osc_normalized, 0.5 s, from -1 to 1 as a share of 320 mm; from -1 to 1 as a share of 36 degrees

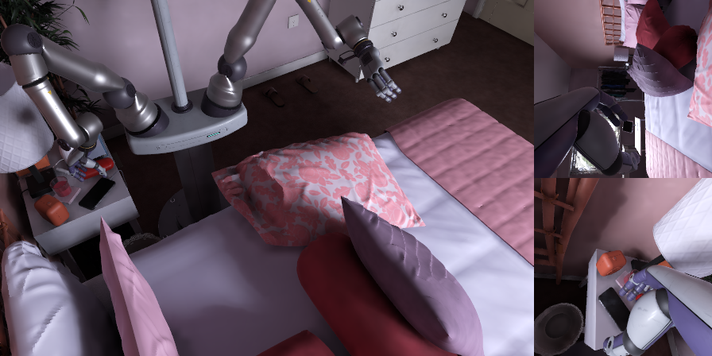R 180 -388 199, 3 22 -97, -43 -88 -21, 75, tips 17 6 137, 27 97 138, 5 98 138, -16 97 134. L 451 613 468, 56 56 -62, -80 55 -23, 56, tips 17 -15 137, 26 -88 137, 5 -88 138, -15 -88 133. Camera 1262 -139 1264, -60 24 -77, 37 93 -1

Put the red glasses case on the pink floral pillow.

[-0.283, -0.044, -0.170, -0.128, 0.316, -0.730, -0.43, 0.000, 0.000, 0.000, 0.000, 0.000, 0.000, 0.000, 0.000, 0.000, 0.000, 0.000, 0.000, -0.024, 0.066, 0.007, -0.001, -0.034, 0.078, -0.07, 0.000, 0.000, 0.000, 0.000, 0.000, 0.000, 0.000, 0.000, 0.000, 0.000, 0.000, 0.000]
